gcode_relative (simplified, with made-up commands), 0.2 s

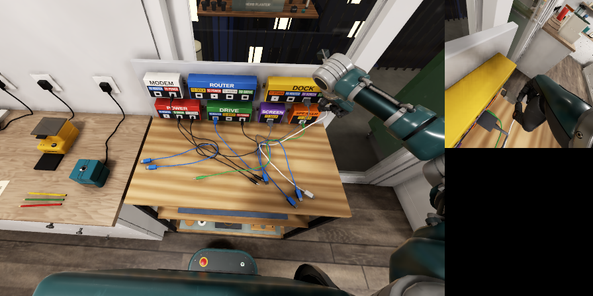R 608 -352 179, 16 7 -99, 11 -99 -5, 0, tips 17 37 106, 19 52 108, 7 45 62, -10 43 56, -22 42 51. Base. Head 3 57. Camera 124 -1 665, 54 3 -84, 5 -100 0

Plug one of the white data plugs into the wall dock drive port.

G91 G1 X0.5 Y-0.1 Z-0.1
